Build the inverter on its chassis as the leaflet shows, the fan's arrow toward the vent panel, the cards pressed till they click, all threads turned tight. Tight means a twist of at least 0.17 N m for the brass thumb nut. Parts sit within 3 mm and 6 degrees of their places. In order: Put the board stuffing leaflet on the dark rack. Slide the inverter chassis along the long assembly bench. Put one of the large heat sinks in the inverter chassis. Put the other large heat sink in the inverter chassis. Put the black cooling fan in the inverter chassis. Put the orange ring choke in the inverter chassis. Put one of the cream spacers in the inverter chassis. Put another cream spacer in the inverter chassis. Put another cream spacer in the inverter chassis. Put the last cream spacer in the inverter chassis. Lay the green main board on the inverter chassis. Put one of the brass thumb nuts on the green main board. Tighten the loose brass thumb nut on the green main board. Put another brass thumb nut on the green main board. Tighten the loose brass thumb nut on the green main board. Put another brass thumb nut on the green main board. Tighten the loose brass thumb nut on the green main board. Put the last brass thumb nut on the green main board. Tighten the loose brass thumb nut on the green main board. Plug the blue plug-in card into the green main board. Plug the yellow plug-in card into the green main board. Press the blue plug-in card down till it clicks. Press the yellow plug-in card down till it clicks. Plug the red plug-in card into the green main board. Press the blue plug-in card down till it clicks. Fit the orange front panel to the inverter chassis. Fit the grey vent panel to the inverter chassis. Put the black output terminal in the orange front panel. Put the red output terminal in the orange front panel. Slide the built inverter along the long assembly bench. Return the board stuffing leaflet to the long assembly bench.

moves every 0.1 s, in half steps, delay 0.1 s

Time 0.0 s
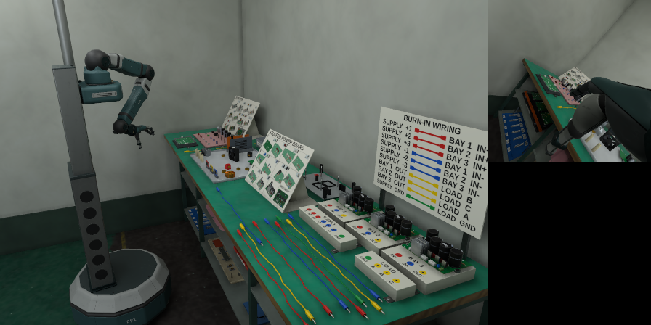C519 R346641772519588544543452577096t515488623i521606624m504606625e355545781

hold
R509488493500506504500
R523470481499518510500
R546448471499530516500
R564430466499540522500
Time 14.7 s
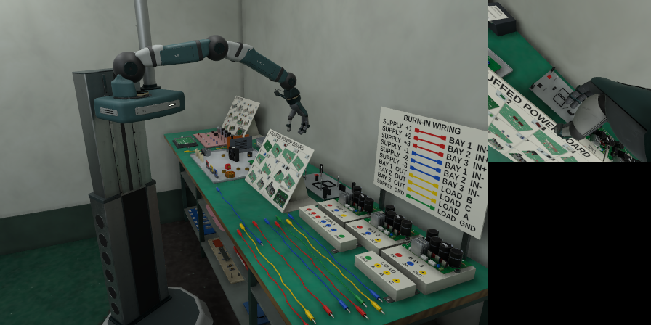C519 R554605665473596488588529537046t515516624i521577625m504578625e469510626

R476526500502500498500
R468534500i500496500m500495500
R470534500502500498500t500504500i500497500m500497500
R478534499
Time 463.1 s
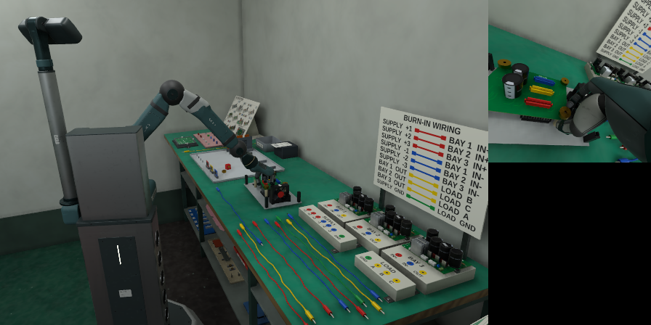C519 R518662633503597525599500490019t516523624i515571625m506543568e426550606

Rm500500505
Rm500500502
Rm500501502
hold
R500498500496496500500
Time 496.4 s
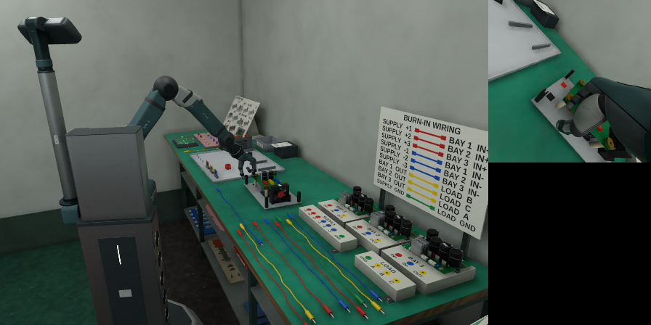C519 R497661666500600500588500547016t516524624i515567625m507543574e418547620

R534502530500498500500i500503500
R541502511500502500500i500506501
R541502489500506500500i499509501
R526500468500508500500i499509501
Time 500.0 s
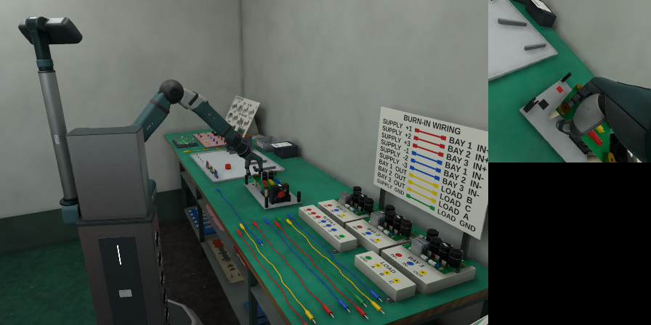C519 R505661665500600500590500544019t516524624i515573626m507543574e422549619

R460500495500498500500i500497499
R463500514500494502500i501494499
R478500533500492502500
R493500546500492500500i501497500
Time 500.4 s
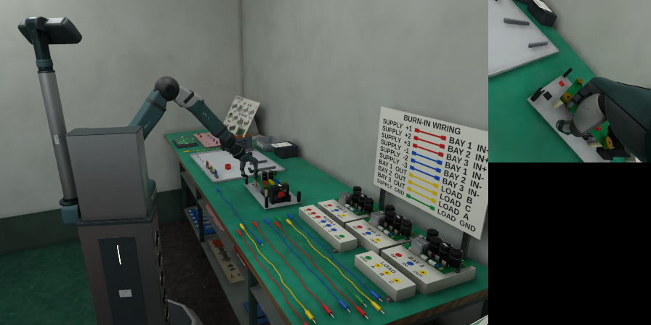C519 R498661663500600500589500545018t516524624i514571625m507543574e419547618

R515502541500494500500i501501501
R534502528
R542502509500502500500i500506501
R541502491500506500500i499508501
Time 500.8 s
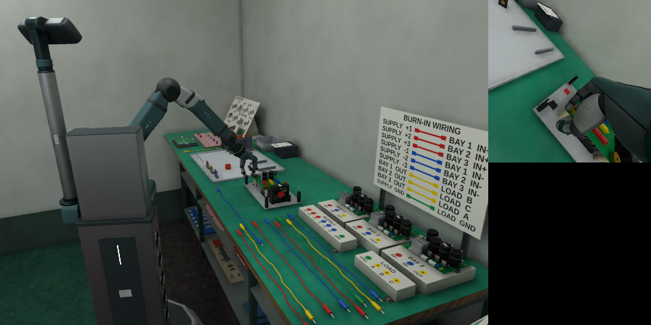C519 R500661671500600500587500549014t516524624i516563624m507543574e420549621

R527500486i498508501
Ri498504501
Ri499500500
Ri500498500
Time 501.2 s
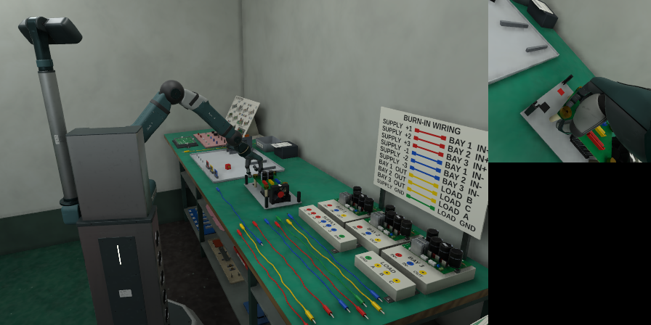C519 R505661669499600500588501547019t516524624i515572626m507543574e423551621

hold
R504500502i500498500
R508498505498498500500
R506498506494490496500
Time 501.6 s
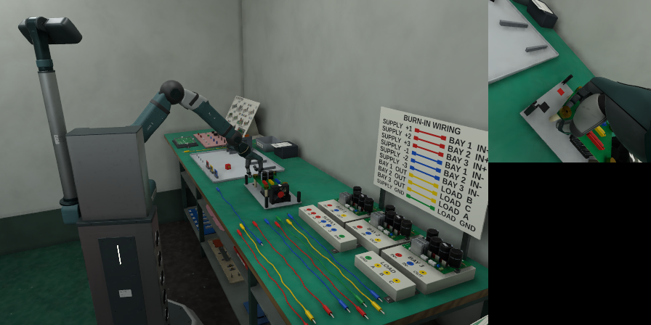C519 R506661670500600500588500547018t516524624i515571626m507543574e423551621

R502498504488480493500
R498500504485474491500
R498500502485474489500
R498500502487476487500
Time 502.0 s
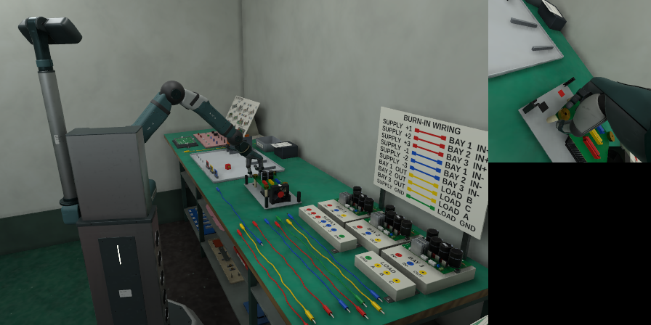C519 R507661670505600492581501559018t516524624i515570626m507543574e423552622

R496500502487476487500
R496500504487476487500
R496500502487476487500
R496500502487478487500
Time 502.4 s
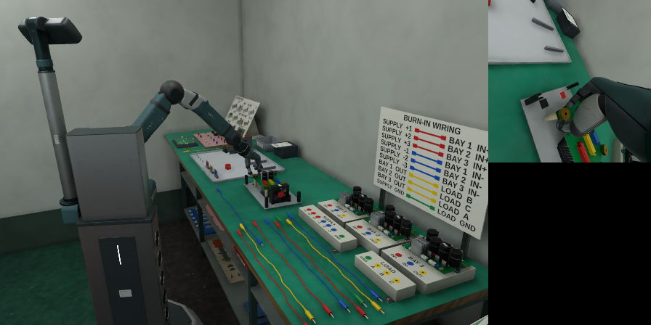C519 R506661670515598485570500571018t516524624i515570626m507543574e422551622

R496502502489478487500
R496502502489480485500
R496502500491482487500
R498502500495488492500
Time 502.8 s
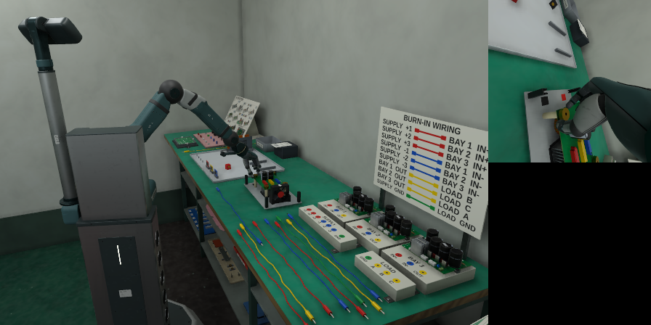C519 R506661670528594480558500581018t516524624i515570626m507543574e422551623

R500504500
hold
hold
hold
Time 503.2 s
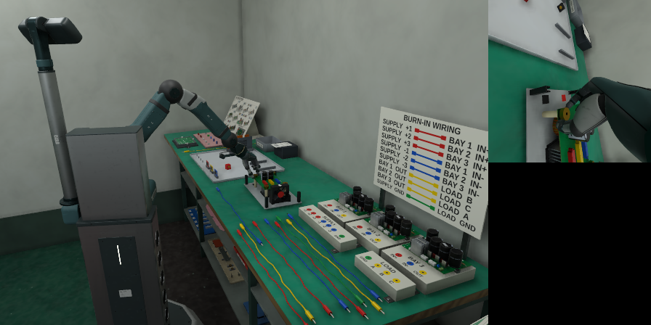C519 R506662670532592479554500584018t516524624i515570626m507543574e421551623

R496500500
R494500500
hold
hold
hold
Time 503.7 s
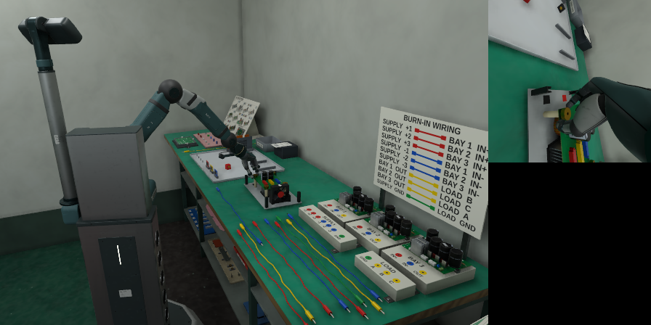C519 R505662670532592479554500584018t516524624i515570626m507543574e421551623

Rt500504501i500494500
hold
Ri500493500
Rt499506500i500498500
Rt499506499
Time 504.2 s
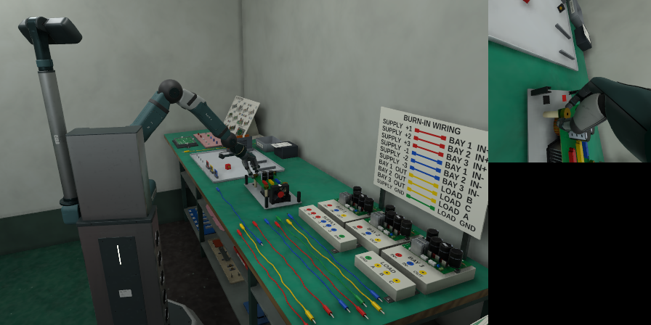C519 R505662670532592479554500584011t515528625i515565626m507543574e421551623

Rt499504499i500499499
Rt501508498i502488497m500500499
Rt502516495i503479494m500500497
Rt502522492i504474491
Ri504476491m500500497
Rt502523492m500500497
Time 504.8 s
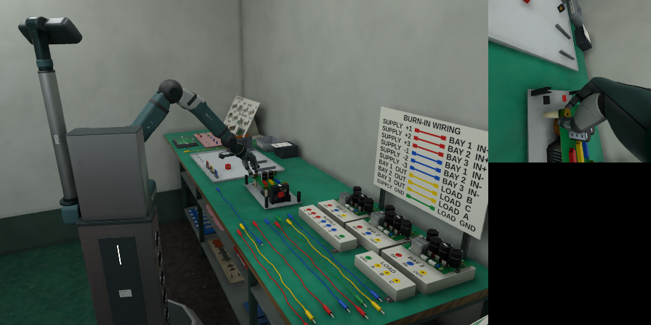C519 R505662670532592479554500584007t516531624i516563626m507543571e421551623

Ri504476491m500500497
Rt501519494i503479493m500500497
Rt501516495i503481494m500500497
Rt501519494i504479493m500500497
R502500498502504502500t501522492i504476491m500500497
R502498498507512509500m500500497
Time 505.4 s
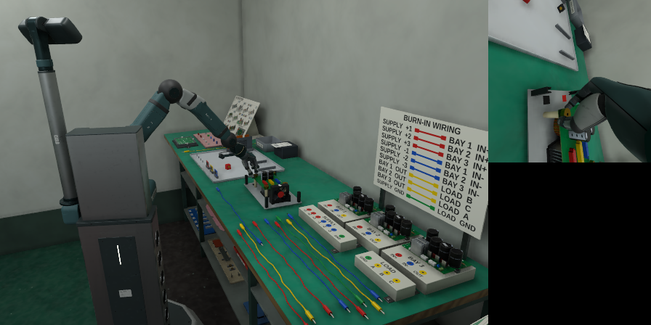C519 R505662670532592479554500584008t516531624i516563626m507543566e421551623

R504498498509520515500t501520493i503478492
R506498496511522517500t501522492i504476490m500501498
R506498494513524515500i504476491
R506498494513526513500
